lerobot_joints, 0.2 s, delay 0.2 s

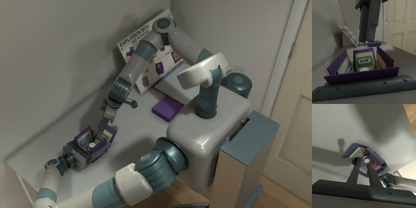R joints 95 16 -105 118 -114 61 -104, 525 86 125, 26 33 -91, -58 80 13, 30. L joints 48 49 -79 92 -23 45 -108, 544 88 39, -1 -99 -17, -100 1 0, 104. Torso joints 697. Base. Camera -356 746 1431, 44 -52 -73, -77 -64 0
{"right_j1.pos": 95.4, "right_j2.pos": 16.1, "right_j3.pos": -104.7, "right_j4.pos": 118.4, "right_j5.pos": -113.6, "right_j6.pos": 61.0, "right_j7.pos": -104.2, "right_grip.pos": 23, "left_j1.pos": 48.2, "left_j2.pos": 48.9, "left_j3.pos": -78.8, "left_j4.pos": 91.6, "left_j5.pos": -22.5, "left_j6.pos": 44.9, "left_j7.pos": -108.0, "left_grip.pos": 81, "t1.pos": 697.1, "forward.pos": 0.0, "left.pos": 0.0, "turn_left.pos": 0.0}

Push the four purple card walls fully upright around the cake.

{"right_j1.pos": 92.6, "right_j2.pos": 25.2, "right_j3.pos": -102.1, "right_j4.pos": 111.7, "right_j5.pos": -93.8, "right_j6.pos": 58.9, "right_j7.pos": -98.8, "right_grip.pos": 23, "left_j1.pos": 49.0, "left_j2.pos": 49.1, "left_j3.pos": -79.9, "left_j4.pos": 91.8, "left_j5.pos": -21.6, "left_j6.pos": 44.7, "left_j7.pos": -108.7, "left_grip.pos": 81, "t1.pos": 695.8, "forward.pos": 0.1, "left.pos": 0.0, "turn_left.pos": 0.0}
